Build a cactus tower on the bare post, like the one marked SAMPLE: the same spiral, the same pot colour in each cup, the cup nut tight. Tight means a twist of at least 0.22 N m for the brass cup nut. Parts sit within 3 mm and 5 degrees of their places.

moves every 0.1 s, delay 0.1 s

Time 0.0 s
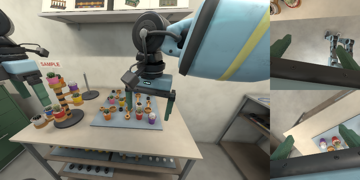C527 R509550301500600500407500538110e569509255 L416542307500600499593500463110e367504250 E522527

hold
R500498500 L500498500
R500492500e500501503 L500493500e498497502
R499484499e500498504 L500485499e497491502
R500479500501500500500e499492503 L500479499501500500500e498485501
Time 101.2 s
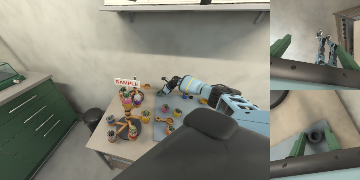C540 R555642402452584526547500588045e598571317 L381544224500600499568500574110e393495149 E468540

hold
hold
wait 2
R499486500
R497470500500499500500
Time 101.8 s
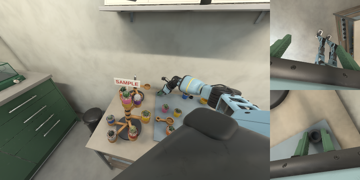C540 R555642402452584526547500588029e599570317 L381544224500600499568500574110e392495149 E468540

R489454499500497500500
R480448496500495500500
R474445495500494500500e503478504
R472445495499494500500
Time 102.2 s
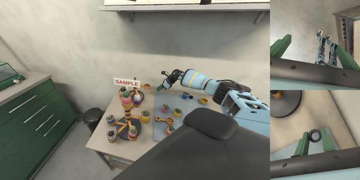C540 R548622401451584524543499590029e603561318 L381544224500600499568500574110e392495149 E468540

R468447494499494500500
R463450493500494500500
R458453493500493500500
R456456493500493500500
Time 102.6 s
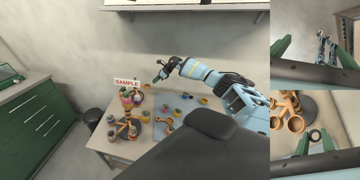C540 R534600399449584519535500594029e598556322 L381544224500600499568500574110e392495149 E468540

R454461492500494500500
R454465492500494500500
R462472493500495500500
R473481495500497500500
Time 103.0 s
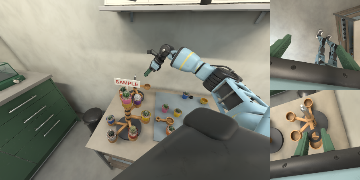C540 R515584395447584514526500597029e587552327 L381544224500600499568500574110e393495149 E468540

R486490498
hold
hold
hold
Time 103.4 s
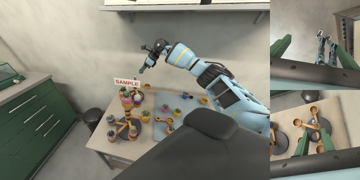C540 R509580394447584513524500597029e585551328 L381544224500600499568500574110e393495149 E468540

R488502502
R477504505
R474505505
R479505505
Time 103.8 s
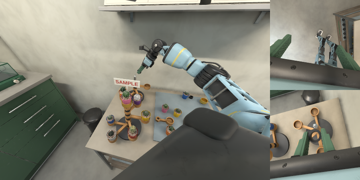C540 R503581396447584513524500597029e578552330 L381544224500600499568500574110e392495149 E468540

R488506503
R495508501
R499510500
R499511500
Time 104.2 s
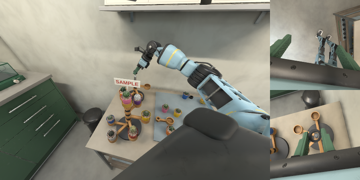C540 R499584397447584513524500597029e575553331 L381544224500600499568500574110e392495149 E468540

R500511500
R500510500
R500510500
R500510500
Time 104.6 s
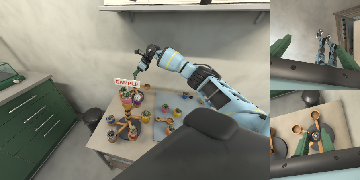C540 R498588397447584513524500597029e575555331 L381544224500600499568500574110e393495149 E468540

R500511500
R501512501
R501517501
R500521500
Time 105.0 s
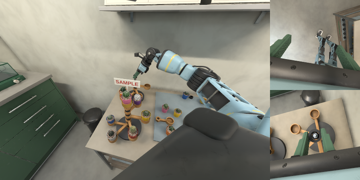C540 R499594397447584513524500597029e576557330 L381544224500600499568500574110e393495149 E468540

R500525500
R500527500
R500524500
R500518500
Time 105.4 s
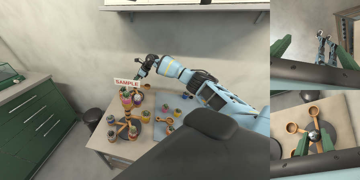C540 R499604397447584513524500597029e575562329 L381544224500600499568500574110e392495149 E468540

R500509500e500500500
hold
hold
hold
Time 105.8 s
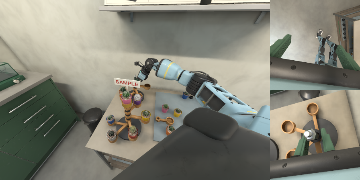C540 R499608397447584514524499597029e575562329 L381544224500600500568500574110e392495149 E468540

hold
R500500500500500500512
hold
hold
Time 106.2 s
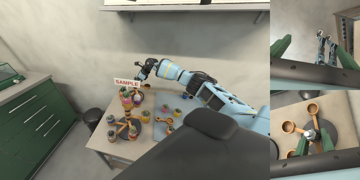C540 R499608397447584514524500597037e575562329 L381544224500600499568500574110e392495149 E468540

hold
hold
hold
R505488498
R512476496500499500500
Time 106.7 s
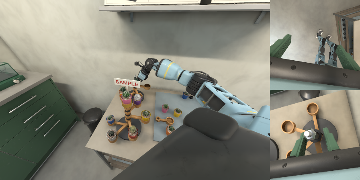C540 R499606396447584513524500597041e576561329 L381544224500600499568500574110e393495149 E468540

R521470490500496499500
R528476482499492497500
R536491471499485495500
R541506461499478493500
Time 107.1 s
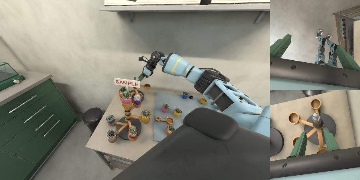C540 R511597389450586507512499599041e587557327 L381544224500600500568500574110e393495149 E468540

R544515455499475491500
R545515454500475491500
R545516455501475491500
R545516456502475491500
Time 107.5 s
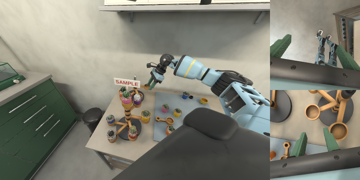C540 R527602373460591493481499598041e599556321 L381544224500600499568500574110e392495149 E468540

R545516456503475491500
R546515456503475491500
R547515457504474492500
R546515458504475493500
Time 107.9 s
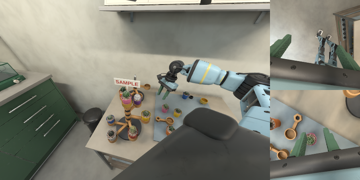C540 R549609352478596486443499582041e617551307 L381544224500600499568500574110e392495149 E468540

R545515458505475493500
R545515458506475493500
R545514459507475494500e525477460
R544514460507476495500
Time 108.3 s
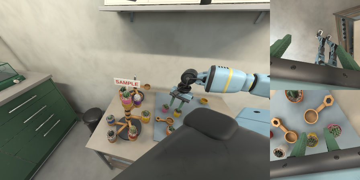C540 R566614336491599488419499559041e626543296 L381544224500600499568500574110e392495149 E468540

R542513461507477496500
R540512464507478496500
R532510471505482497500
R523507479504487499500
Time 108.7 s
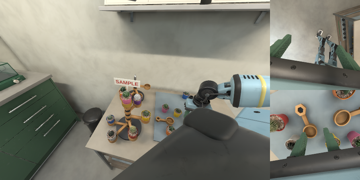C540 R584620320499600498404500529041e635531277 L381544224500600500568500574110e393495149 E468540

R512504489502493500500
hold
hold
hold
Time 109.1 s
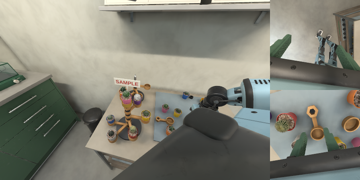C540 R588621316500600500402500520041e636526270 L381544224500600499568500574110e393495149 E468540

R500513500
R500528500e499512514
R499538500e497517520
R499540501e496517522
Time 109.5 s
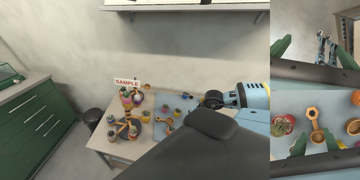C540 R588629316500600500402500520041e635529273 L381544224500600500568500574110e393495149 E468540

R500536500
R500527500
R500515499
hold
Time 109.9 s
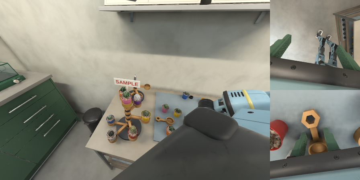C540 R588643316500600500402500520041e633536282 L381544224500600499568500574110e392495149 E468540

hold
R500500500500500499460
hold
R500500500500500500500
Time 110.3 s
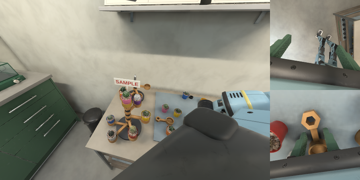C540 R588643316501600500402501520032e633536283 L381544224500600499568500574110e392495149 E468540

hold
hold
hold
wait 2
R500487501
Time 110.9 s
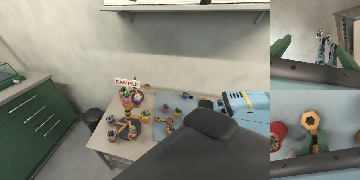C540 R588643316500600500402500520013e633536283 L381544224500600499568500574110e392495149 E468540

R499472502
R496461508500502500500
R492458518500505500500
R486461531500509500500e500506503
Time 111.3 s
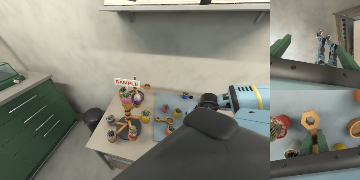C540 R587631319500600500403500523013e634532278 L381544224500600500568500574110e392495149 E468540

R482467541500512500500e496516517
R479470546499513500500
R479471547500514500500
R479472547500514500500
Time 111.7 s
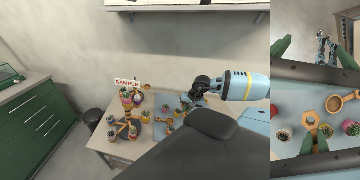C540 R579616336500600499408500539013e633537284 L381544224500600499568500574110e392495149 E468540

R479472548500514500500
R479472548500514500500
R479472547501514500500
R478472547501513499500
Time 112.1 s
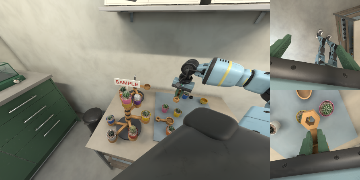C540 R569603359499600499420500560013e621547303 L381544224500600499568500574110e392495149 E468540

R479472547501513499500
R479472547501514500500
R479473547501514500500e457502534
R479474546501513499500
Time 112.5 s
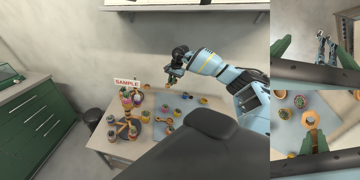C540 R561592376499600500432500573013e609551315 L381544224500600499568500574110e392495149 E468540

R481474543501512499500
R485479535501510500500
R490485526501507499500
R495493514
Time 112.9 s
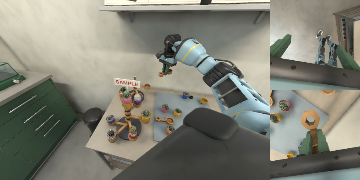C540 R553582394500600499446501584013e586547328 L381544224500600499568500574110e393495149 E468540

R499498505501501500500
hold
hold
hold
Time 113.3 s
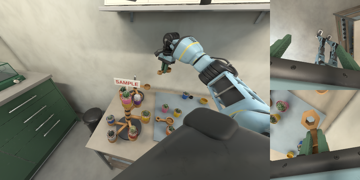C540 R553581395500600500447500585013e585547328 L381544224500600499568500574110e392495149 E468540

hold
B499499504
B497497518
B494493536
B491490552
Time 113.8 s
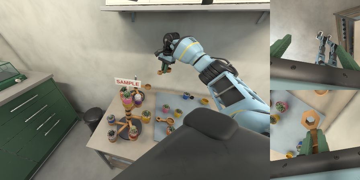C540 R553581395500600500447500585013e584547329 L381544224500600499568500574110e394495146 E468540

B489489559
B489489560
B490490553
B493493540
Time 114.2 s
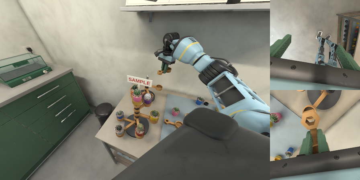C540 R553581395500600500447500584013e583547330 L381544224500600500568500574110e394495146 E468540

B497496521
hold
hold
hold
